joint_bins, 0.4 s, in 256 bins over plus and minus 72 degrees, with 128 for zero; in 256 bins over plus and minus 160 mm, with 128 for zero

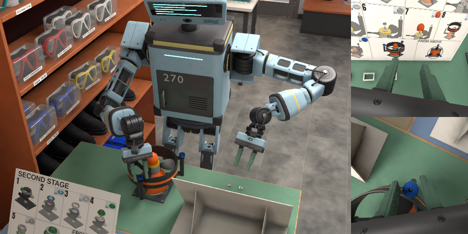R joints 63 11 -48 83 -138 91 12, 558 -39 178, 30 22 -93, 59 -81 0, 35. L joints 87 84 -99 134 40 -46 -124, 409 327 200, 65 -17 -74, -25 -97 1, 38. Torso joints 513. Base. Camera 1667 456 1259, -79 -25 -56, -30 96 -1

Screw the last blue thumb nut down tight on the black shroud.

131 126 127 123 130 132 126 87 128 128 128 128 128 128 128 88 128 128 128 128
